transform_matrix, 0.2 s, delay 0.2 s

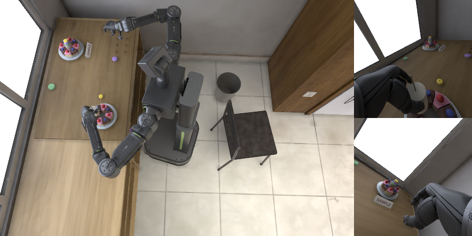R 542 -330 1046, 37 -2 -93, 93 -5 37, 16, tips 12 19 104, 13 60 105, 6 36 62, -8 33 55, -18 32 50. L 461 179 963, -9 -45 -89, -98 19 0, 28, tips 12 -11 105, 12 -64 105, 5 -38 52, -9 -35 47, -18 -35 43. Base. Camera -174 587 2434, 8 -33 -94, -96 -29 2
right matrix: 0.052 0.927 0.372 0.542 0.999 -0.048 -0.019 -0.330 0.000 0.372 -0.928 1.046; gripper: 0.016; thumb: 0.012 0.019 0.104; index: 0.013 0.060 0.105; middle: 0.006 0.036 0.062; ring: -0.008 0.033 0.055; little: -0.018 0.032 0.050
left matrix: -0.172 -0.981 -0.089 0.461 -0.871 0.194 -0.452 0.179 0.461 0.000 -0.888 0.963; gripper: 0.028; thumb: 0.012 -0.011 0.105; index: 0.012 -0.064 0.105; middle: 0.005 -0.038 0.052; ring: -0.009 -0.035 0.047; little: -0.018 -0.035 0.043
base: 0.000 0.000 0.000

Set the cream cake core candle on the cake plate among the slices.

right matrix: 0.052 0.927 0.372 0.542 0.999 -0.048 -0.020 -0.330 -0.001 0.372 -0.928 1.045; index: 0.013 0.059 0.105; ring: -0.008 0.034 0.054
left matrix: -0.238 -0.963 -0.128 0.441 -0.849 0.270 -0.454 0.165 0.472 0.001 -0.882 0.938; gripper: 0.013; thumb: 0.013 -0.027 0.102; index: 0.014 -0.050 0.102; middle: 0.005 -0.038 0.053; little: -0.018 -0.034 0.043
